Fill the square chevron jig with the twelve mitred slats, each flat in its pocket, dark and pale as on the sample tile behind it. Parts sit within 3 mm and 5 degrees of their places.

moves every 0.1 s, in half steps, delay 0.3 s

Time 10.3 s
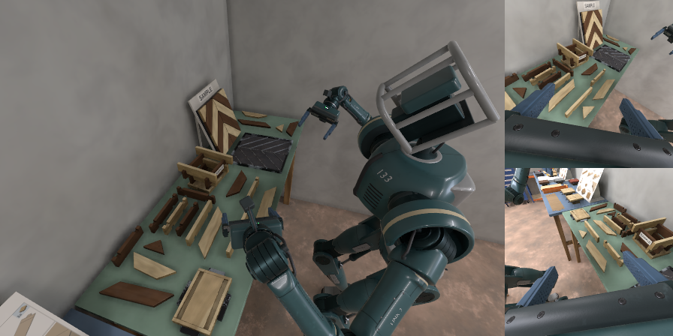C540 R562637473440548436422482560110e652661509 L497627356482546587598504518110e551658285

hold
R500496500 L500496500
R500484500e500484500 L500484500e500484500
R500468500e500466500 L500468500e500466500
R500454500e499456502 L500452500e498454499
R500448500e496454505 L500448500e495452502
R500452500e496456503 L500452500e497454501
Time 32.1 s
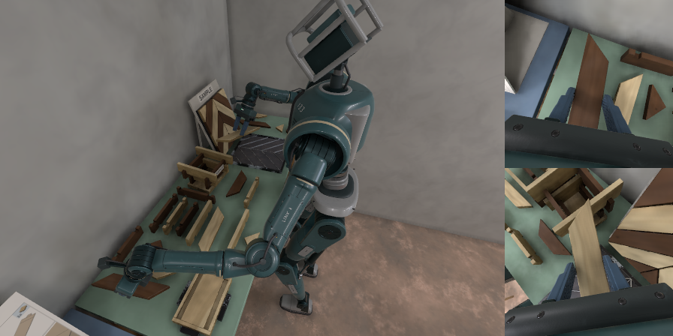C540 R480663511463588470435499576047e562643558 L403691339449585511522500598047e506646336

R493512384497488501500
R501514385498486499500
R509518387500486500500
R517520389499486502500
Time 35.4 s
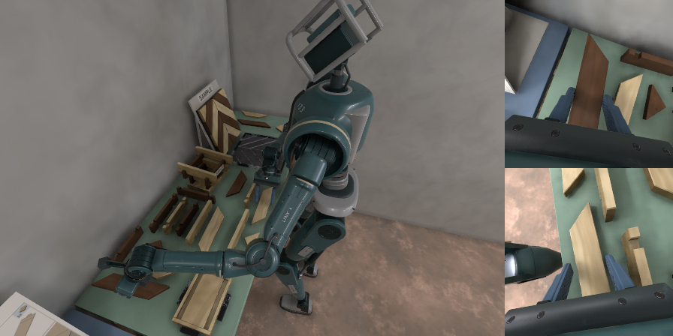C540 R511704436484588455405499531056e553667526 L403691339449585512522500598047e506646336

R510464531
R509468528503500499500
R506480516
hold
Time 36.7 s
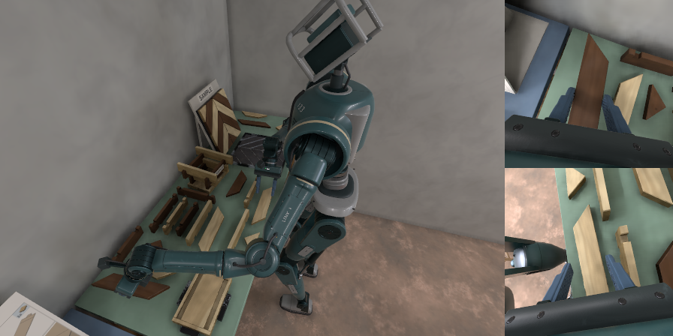C540 R512698439486588456405500531056e552665528 L403691339449585512522500598047e506646336

R498522495
R499512497
hold
R500502500
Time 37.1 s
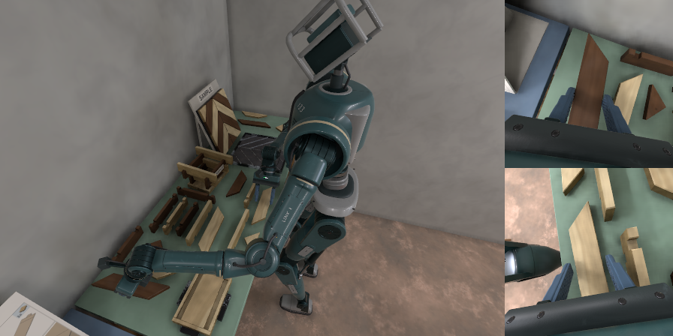C540 R511705436485588455405500531056e553667526 L403691339449585512522500598047e506646336

hold
hold
R500500500500500500483
hold
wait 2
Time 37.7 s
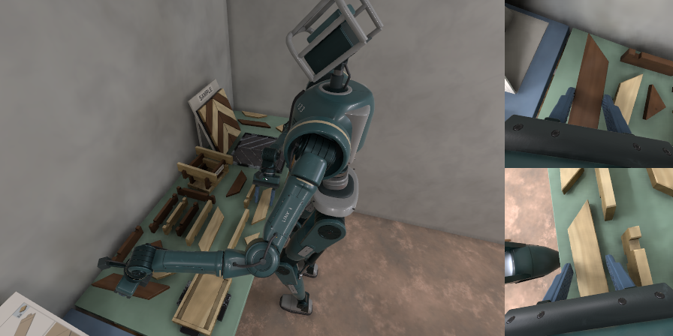C540 R511706436485588455405500531056e553667526 L403691339449585512522500598047e506646336

R500498500
R500486500
R500468500
R499438502
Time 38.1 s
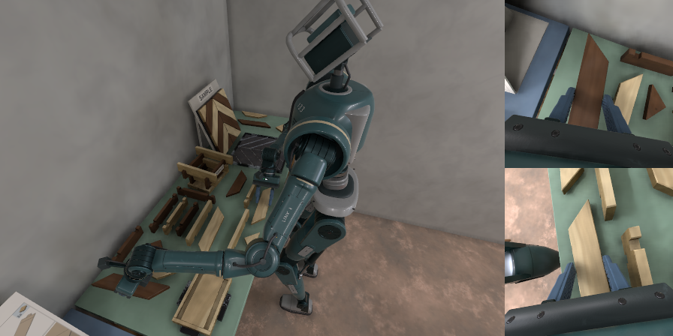C540 R511706436485588455405500531047e553667526 L403691339449585512522500598047e506646336

R501418503
R502440501500498500500
R501478498
hold
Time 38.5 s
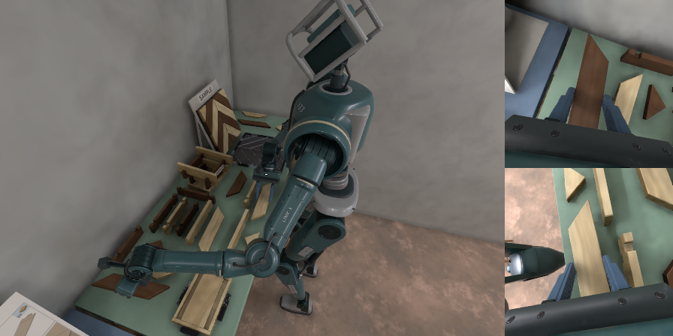C540 R511694436485588455405500531047e549665526 L403691339449585512522500598047e506646336

R500500500
R497496501
R485482499
R469464501e473492487
